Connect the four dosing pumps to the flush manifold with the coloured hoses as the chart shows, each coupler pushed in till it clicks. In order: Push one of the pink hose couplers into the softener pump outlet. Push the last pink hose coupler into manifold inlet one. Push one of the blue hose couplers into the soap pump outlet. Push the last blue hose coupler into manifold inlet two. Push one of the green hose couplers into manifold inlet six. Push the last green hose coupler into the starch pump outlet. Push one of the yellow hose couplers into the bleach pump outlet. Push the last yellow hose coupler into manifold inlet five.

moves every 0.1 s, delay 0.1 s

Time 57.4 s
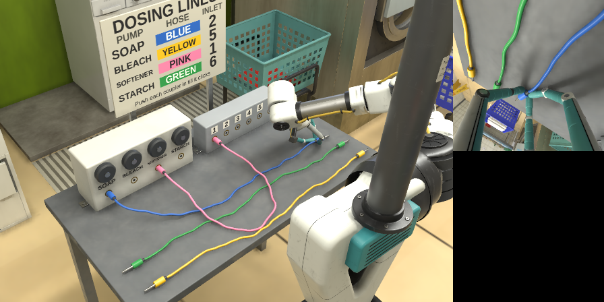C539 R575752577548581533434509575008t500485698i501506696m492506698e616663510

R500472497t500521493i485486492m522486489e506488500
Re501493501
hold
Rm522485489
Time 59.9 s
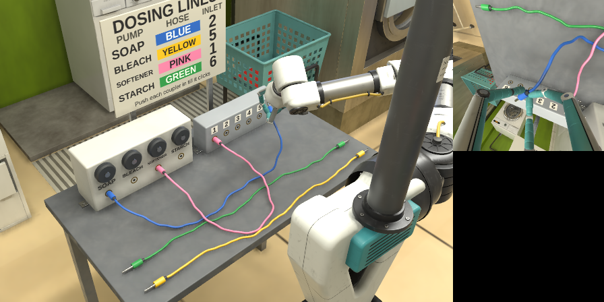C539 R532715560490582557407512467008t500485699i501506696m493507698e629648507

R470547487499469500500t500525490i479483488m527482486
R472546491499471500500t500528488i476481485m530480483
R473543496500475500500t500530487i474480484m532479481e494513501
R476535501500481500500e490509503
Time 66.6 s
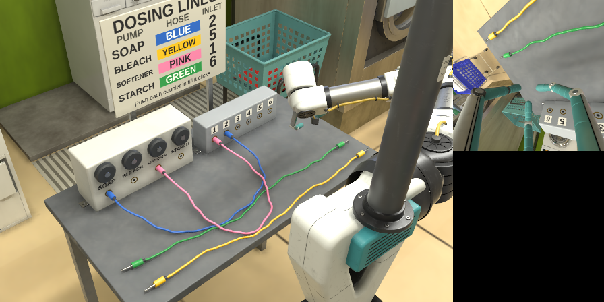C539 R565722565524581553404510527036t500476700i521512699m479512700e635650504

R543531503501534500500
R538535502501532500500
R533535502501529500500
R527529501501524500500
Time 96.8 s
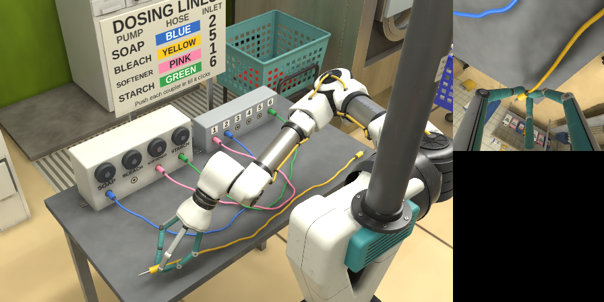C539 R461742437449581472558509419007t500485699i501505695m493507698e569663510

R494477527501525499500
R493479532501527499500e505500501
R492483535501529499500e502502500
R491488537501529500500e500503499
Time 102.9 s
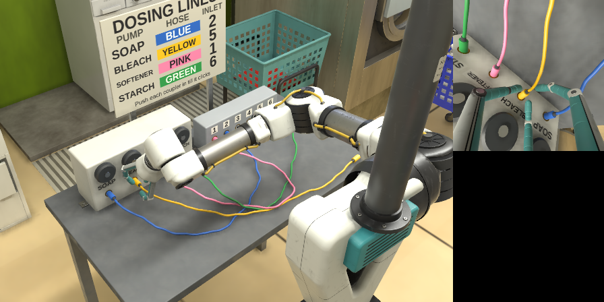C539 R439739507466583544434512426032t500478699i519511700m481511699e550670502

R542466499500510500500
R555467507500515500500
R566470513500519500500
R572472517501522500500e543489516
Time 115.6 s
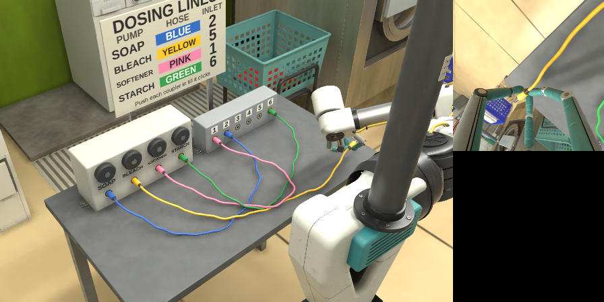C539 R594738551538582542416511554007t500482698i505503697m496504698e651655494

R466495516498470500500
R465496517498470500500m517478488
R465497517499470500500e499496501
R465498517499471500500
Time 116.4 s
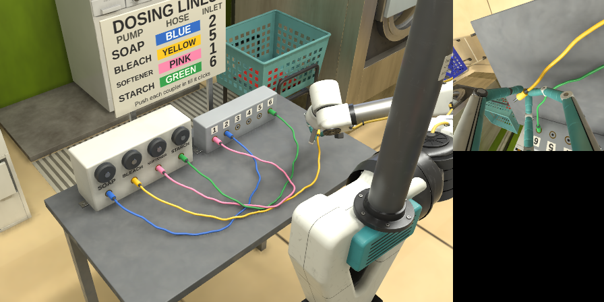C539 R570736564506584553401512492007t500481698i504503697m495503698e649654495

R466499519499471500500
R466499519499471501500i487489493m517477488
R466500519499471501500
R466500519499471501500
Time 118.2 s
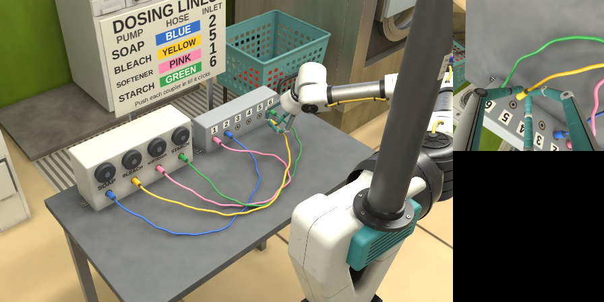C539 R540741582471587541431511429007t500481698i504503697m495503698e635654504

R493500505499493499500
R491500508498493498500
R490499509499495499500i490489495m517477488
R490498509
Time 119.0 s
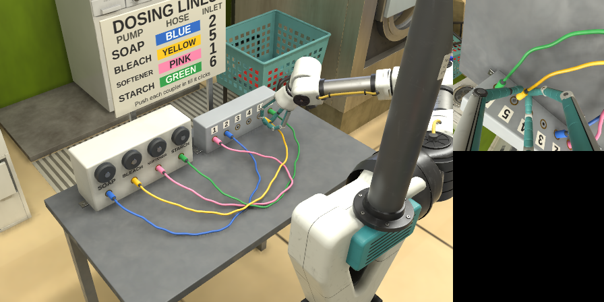C539 R535742586469588537437510423007t500481698i505502697m495503698e629654506

R499499499
hold
hold
hold
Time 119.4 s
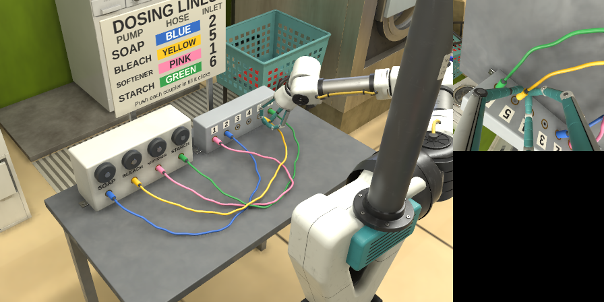C539 R535742587469588537437510423007t500481698i505502697m495503698e629654507

R498498500t499525491i491488495
R496498502
R493498506
R490498509t499525491i489487494m518476487
R488497512t499527490i485485491m521474484
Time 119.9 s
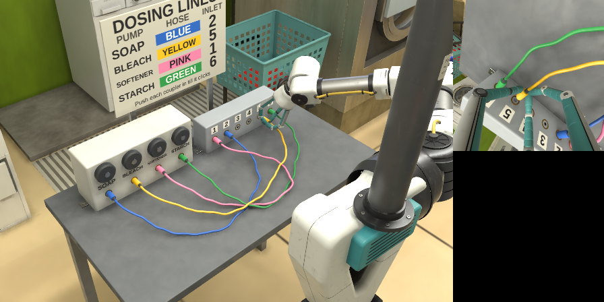C539 R534742588470588537437510423007t500481698i505502697m496503698e628655507

R487498513t499530488i481484489m525472482
R487498513i479482488m525471481
R487499513t499529489
Rt500528489i470483483m531480481
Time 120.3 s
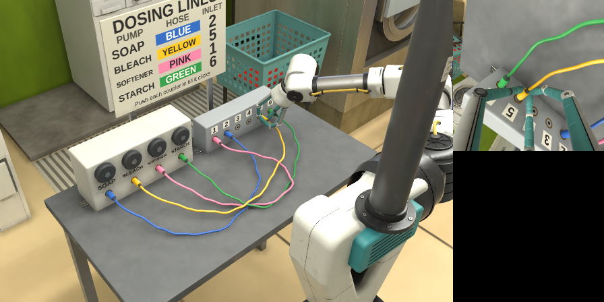C539 R532742590470588537436510423007t500482698i506503697m497504698e624655509

R493498506
R496498502
R498498498
R500498496
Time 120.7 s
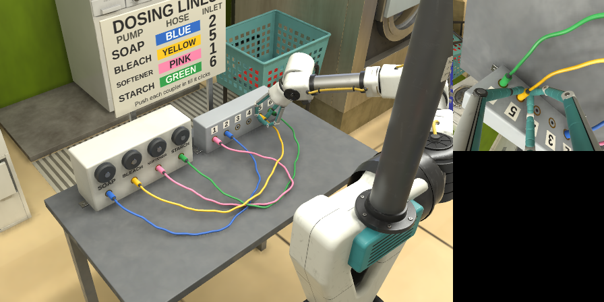C539 R531742592470588537436510424007t500484697i506504697m498506698e622655509

R502498494
R502498494
R501498494500499500500
hold
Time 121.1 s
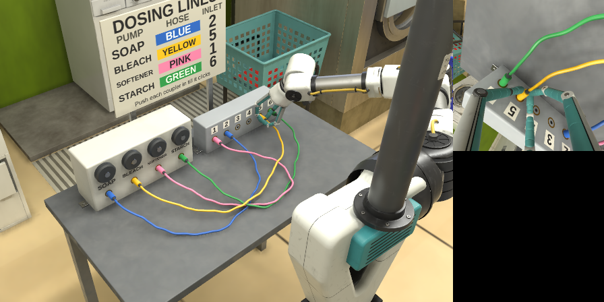C539 R531742591470588537437510423006t500483697i505504697m497505698e624655509

hold
Rt500527490i472483484m531479481
Rt500520494i481488490m521485488
Rt500506499i500499499m501496497
Rt500497502i513506503m486505501
Rt500496502i514507503m484506501
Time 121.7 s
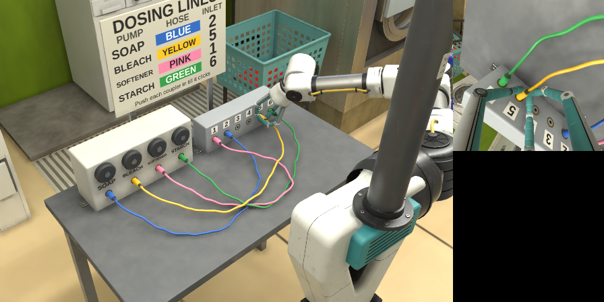C539 R531742591469588537437510423008t500482698i504504697m496505698e624655508

R501499497t500496501i514507503m484506502
Ri505503501m494503501
Rt500499500m500501500
Rt500501500
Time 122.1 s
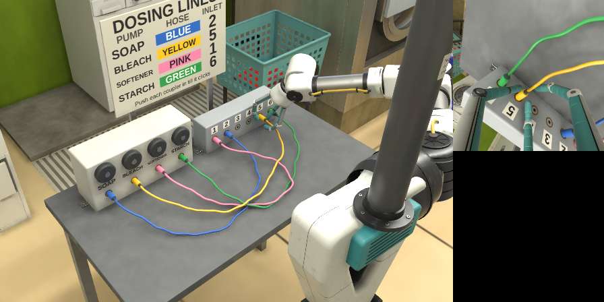C539 R532742590469588537437510423033t500477700i519511700m479511700e625655508

hold
R500498498
R501495497m500499500
R503490495
R506482491e509491498
R509473487t500497500i502501500m498501500
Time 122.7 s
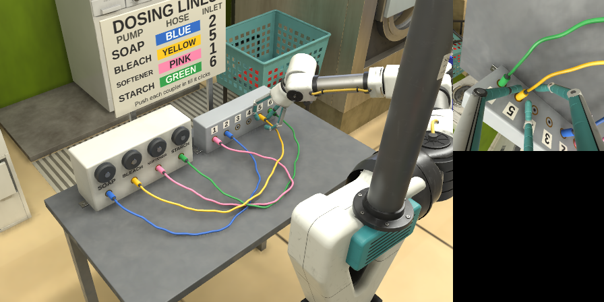C539 R532741590469588537437510423031t500478700i519511700m481511699e625655508

R514464480t500493500i506503500m494504500
R519456474
R523451467
R526449462
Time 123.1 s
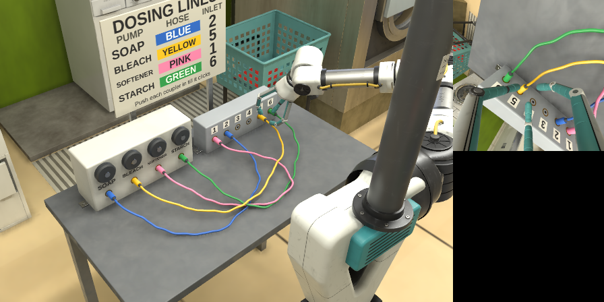C539 R536731585469588537437511423043t500472700i524513700m476514699e633651505

R526451462
R523456465
R518466472
R512476480
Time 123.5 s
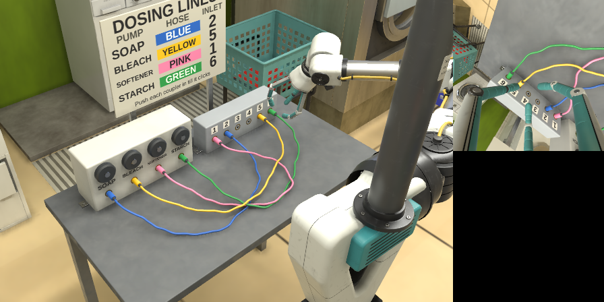C539 R545716574469588537437511423045t500471700i525514700m475515699e645647499

R507486487
hold
hold
hold
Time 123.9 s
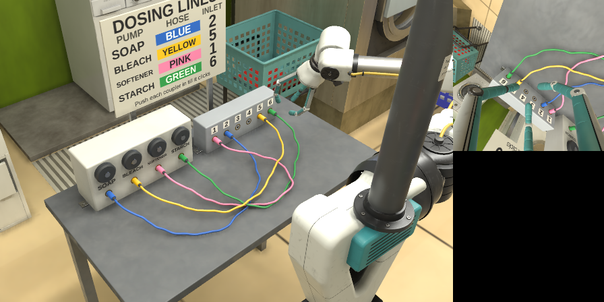C539 R548710569469588537437510423045t500471700i525514700m475515699e649645496

hold
hold
hold
hold
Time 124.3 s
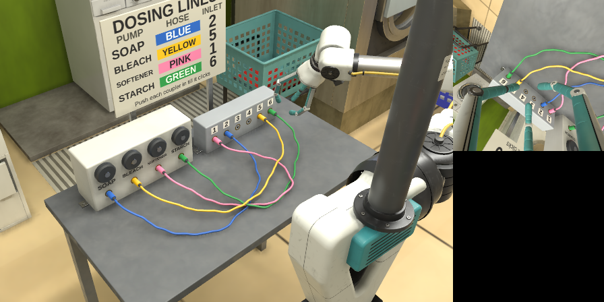C539 R548710569469588537437510423045t500471700i525514700m475515699e649645495

hold
hold
hold
hold
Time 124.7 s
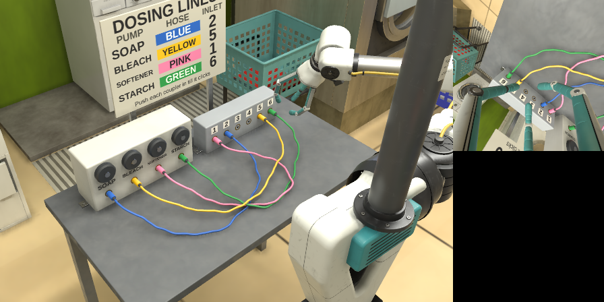C539 R548710569469588537437510423045t500471700i525514700m475515699e649645495

done
